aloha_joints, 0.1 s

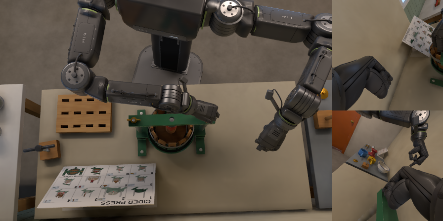R joints 86 3 -89 100 77 -36 17, 355 247 1063, -7 33 -94, 7 94 32, 0, tips 18 36 68, 15 36 103, 5 37 62, -8 34 56, -19 32 50. L joints 90 98 -71 117 98 -64 0, 431 399 1142, 10 -3 -99, -94 34 -10, 0, tips 18 -37 67, 15 -40 105, 5 -37 62, -8 -34 55, -19 -32 50. Torso joints 749. Base. Camera 591 137 2048, -20 -5 -98, -23 97 0
[1.576, 1.703, -1.245, 2.036, 1.713, -1.118, 0.008, 0.00, 0.018, -0.037, 0.067, 0.015, -0.040, 0.105, 0.005, -0.037, 0.062, -0.008, -0.034, 0.055, -0.019, -0.032, 0.050, 1.508, 0.049, -1.556, 1.742, 1.352, -0.623, 0.294, 0.00, 0.018, 0.036, 0.068, 0.015, 0.036, 0.103, 0.005, 0.037, 0.062, -0.008, 0.034, 0.056, -0.019, 0.032, 0.050, 0.749, 0.000, 0.000, 0.000]

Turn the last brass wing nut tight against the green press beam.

[1.575, 1.702, -1.246, 2.035, 1.713, -1.117, 0.007, 0.00, 0.018, -0.037, 0.067, 0.015, -0.040, 0.105, 0.005, -0.037, 0.062, -0.008, -0.034, 0.055, -0.018, -0.032, 0.050, 1.495, -0.011, -1.541, 1.604, 1.449, -0.623, 0.158, 0.00, 0.018, 0.037, 0.068, 0.014, 0.042, 0.105, 0.005, 0.037, 0.062, -0.008, 0.034, 0.056, -0.018, 0.033, 0.051, 0.749, 0.000, 0.000, 0.000]
